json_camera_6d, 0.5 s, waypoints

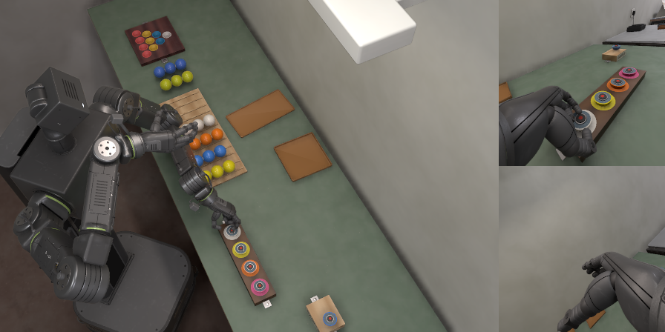R -182 -115 1423, 36 -62 70, 93 33 -19, 81, tips 13 -10 103, 18 89 104, 3 90 105, -11 90 102, -24 88 86. L -75 207 1849, 2 88 48, -100 1 3, 17, tips 14 -19 91, 13 -61 95, 5 -37 62, -8 -34 55, -18 -32 50. Base. Camera 1729, -3 -52 -85
{"right": {"position": [-0.182, -0.115, 1.423], "rotation": [0.111, -0.711, -0.694, 0.927, 0.326, -0.186], "gripper": 0.081, "thumb": [0.013, -0.010, 0.103], "index": [0.018, 0.089, 0.104], "middle": [0.003, 0.090, 0.105], "ring": [-0.011, 0.090, 0.102], "little": [-0.024, 0.088, 0.086]}, "left": {"position": [-0.075, 0.207, 1.849], "rotation": [-0.019, 0.477, -0.879, -1.000, 0.012, 0.028], "gripper": 0.017, "thumb": [0.014, -0.019, 0.091], "index": [0.013, -0.061, 0.095], "middle": [0.005, -0.037, 0.062], "ring": [-0.008, -0.034, 0.055], "little": [-0.018, -0.032, 0.050]}, "base": [0.000, 0.000, 0.000]}

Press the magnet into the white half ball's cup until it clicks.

{"right": {"position": [-0.183, -0.115, 1.423], "rotation": [0.109, -0.712, -0.694, 0.927, 0.325, -0.187], "gripper": 0.081, "thumb": [0.013, -0.010, 0.103], "index": [0.018, 0.089, 0.104], "middle": [0.003, 0.090, 0.105], "ring": [-0.011, 0.090, 0.102], "little": [-0.024, 0.088, 0.086]}, "left": {"position": [-0.031, 0.150, 1.797], "rotation": [-0.018, 0.476, -0.879, -1.000, 0.011, 0.026], "gripper": 0.030, "thumb": [0.012, -0.010, 0.091], "index": [0.012, -0.069, 0.092], "middle": [0.005, -0.037, 0.062], "ring": [-0.008, -0.034, 0.054], "little": [-0.018, -0.032, 0.049]}, "base": [0.000, 0.000, 0.000]}
